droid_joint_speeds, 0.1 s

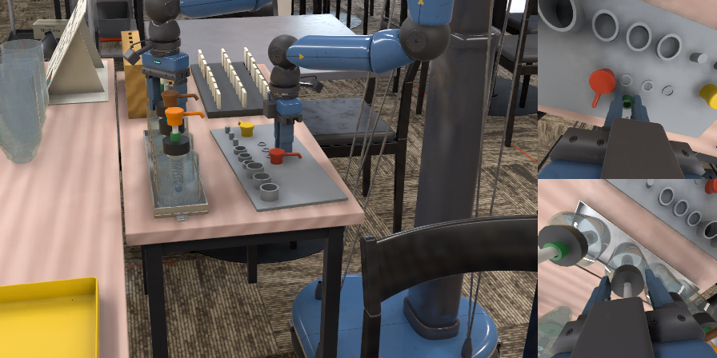R joints -24 30 61 0 -90 159, 563 -1 135, 0 0 -100, -71 71 0, 62. L joints -42 -7 90 0 -82 52, 304 12 26, 0 -1 -100, 17 -98 1, 19. Torso joints 828. Base. Camera 664 1560 697, -19 -88 -43, -98 20 1

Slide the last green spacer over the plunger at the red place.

[0.00, 0.00, -0.01, 0.00, 0.02, -1.92, 0.35, -0.01, -0.05, 0.31, 0.00, -0.26, 0.01, 0.83, 0.000, 0.000, 0.000, 0.00]
